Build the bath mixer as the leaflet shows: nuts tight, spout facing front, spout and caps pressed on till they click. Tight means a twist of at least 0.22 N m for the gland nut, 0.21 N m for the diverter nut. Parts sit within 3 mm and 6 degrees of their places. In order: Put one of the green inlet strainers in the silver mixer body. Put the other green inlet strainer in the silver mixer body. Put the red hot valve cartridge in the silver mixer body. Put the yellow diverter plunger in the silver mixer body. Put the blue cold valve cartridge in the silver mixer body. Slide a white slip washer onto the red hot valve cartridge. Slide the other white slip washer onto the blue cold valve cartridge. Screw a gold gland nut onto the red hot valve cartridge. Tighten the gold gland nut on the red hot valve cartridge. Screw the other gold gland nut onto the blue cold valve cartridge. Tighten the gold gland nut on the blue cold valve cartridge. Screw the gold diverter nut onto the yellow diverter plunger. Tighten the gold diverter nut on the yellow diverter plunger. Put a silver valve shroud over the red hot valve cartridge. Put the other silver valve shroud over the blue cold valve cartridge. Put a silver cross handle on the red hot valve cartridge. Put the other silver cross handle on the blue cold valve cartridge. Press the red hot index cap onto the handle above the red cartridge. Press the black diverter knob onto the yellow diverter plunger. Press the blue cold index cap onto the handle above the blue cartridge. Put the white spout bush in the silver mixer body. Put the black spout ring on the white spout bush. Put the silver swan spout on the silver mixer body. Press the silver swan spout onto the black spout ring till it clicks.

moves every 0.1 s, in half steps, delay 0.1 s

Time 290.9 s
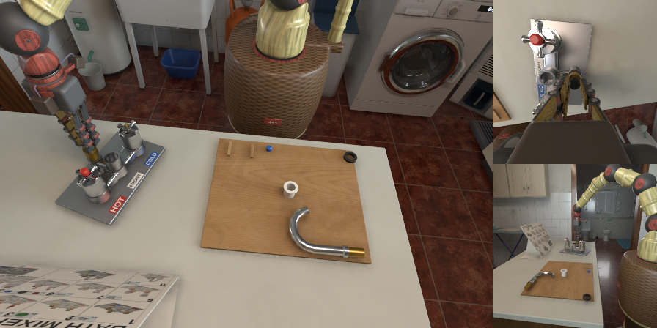C553 R412641369500600500403500523021e478519428

hold
hold
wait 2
R504496503500500500511
hold
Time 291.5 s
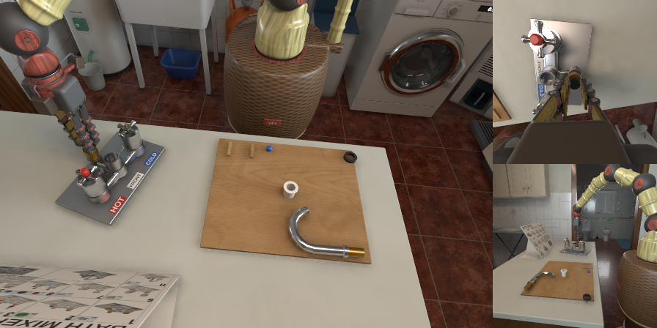C553 R412641369500600501403500523021e478519429

hold
hold
hold
hold
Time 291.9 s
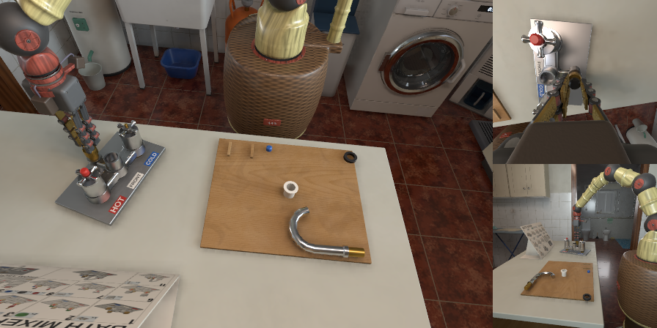C553 R412641369500600501403500523025e479518429

hold
hold
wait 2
R504482503
R506464503
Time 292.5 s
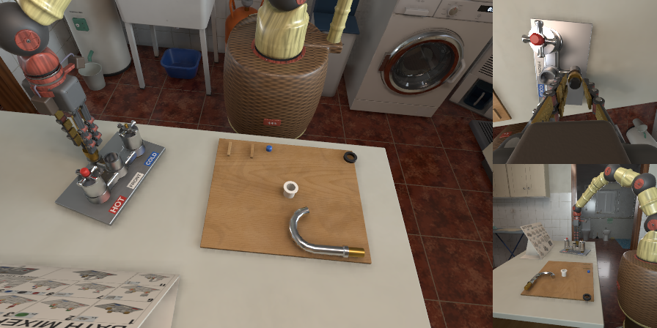C553 R412641369501600501403500523033e479518429

R523446505
R544444510500500500495
R574460514
R604488518
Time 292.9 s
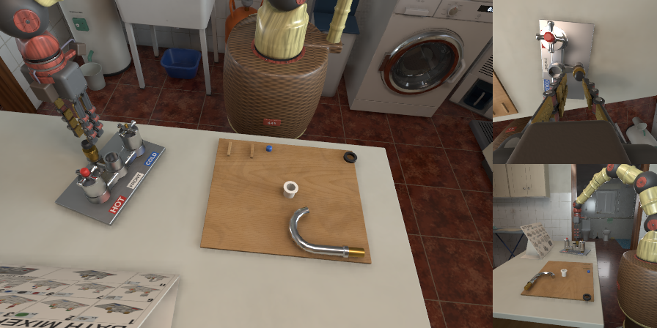C553 R416632370500600500403500523033e484512432

R622506522
R628512525
R631514526
R631516526
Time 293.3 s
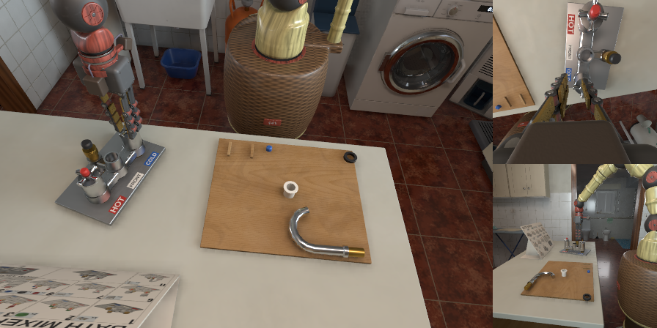C553 R441632374499600500403499523027e499504438

R633516525
R633514525
R633514525
R631516526
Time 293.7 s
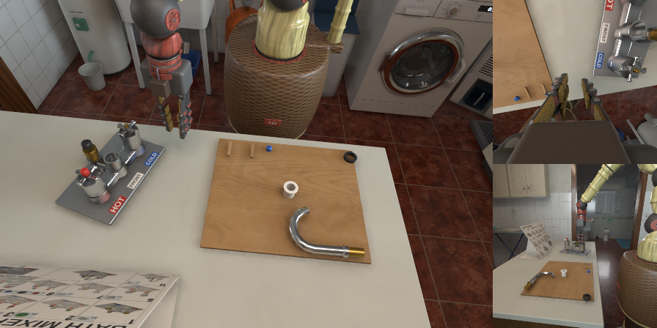C553 R469636380499600500403499523028e513498445

R633516525
R633514525
R631516526
R627516524
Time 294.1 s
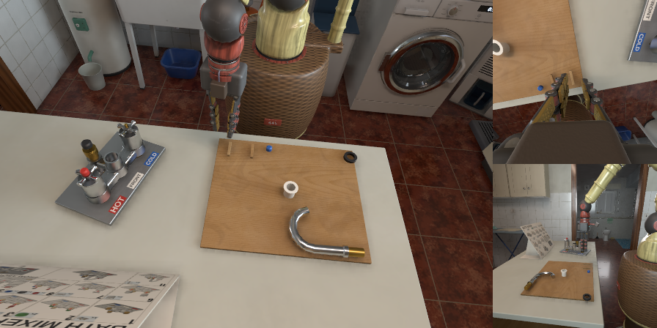C553 R498640386499600501403499523028e524495452

R615516521
R595520519
R564532513
R538542507
